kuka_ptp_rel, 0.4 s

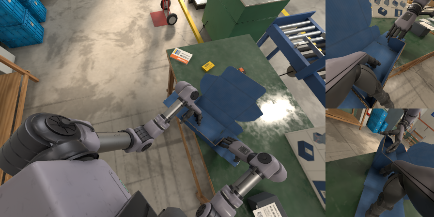R joints 18 3 88 41 -99 -74, 489 -187 843, 0 1 -100, 12 99 0, 96, tips 15 -12 123, 26 105 124, 5 106 125, -16 106 122, -40 102 103. L joints 19 -10 88 30 -104 -9, 450 69 871, -59 -32 -74, -73 60 33, 96, tips 15 13 122, 26 -104 125, 5 -107 126, -16 -105 122, -39 -101 104. Torso joints 510. Base. Camera 198 41 1597, 25 27 -93, 73 -68 0

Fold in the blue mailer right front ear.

R: PTP_REL {A1 0.15, A2 -9.07, A3 -0.63, A4 -8.78, A5 -1.15, A6 -2.46}
L: PTP_REL {A1 -0.27, A2 0.03, A3 0.29, A4 0.00, A5 -0.10, A6 0.01}
L: GRIP(64.9)
L: SET_thumb({thumb_x 0.8, thumb_y -20.2, thumb_z 3.6})
L: SET_index({index_x -1.5, index_y 25.0, index_z 4.6})
L: SET_middle({middle_x 0.0, middle_y 13.1, middle_z 1.1})
L: SET_ring({ring_x 1.0, ring_y 19.1, ring_z 4.6})
L: SET_little({little_x 1.3, little_y 4.5, little_z 1.4})
